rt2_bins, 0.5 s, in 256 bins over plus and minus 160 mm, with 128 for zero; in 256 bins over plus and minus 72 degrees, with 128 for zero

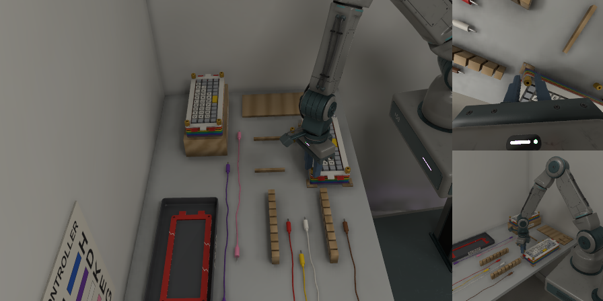R 453 58 60, 0 -1 -100, 37 -93 1, 26. Base. Camera 739 930 980, -4 -73 -68, -99 12 -7

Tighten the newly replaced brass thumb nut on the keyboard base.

0 128 128 128 129 128 122 255 128 128 128
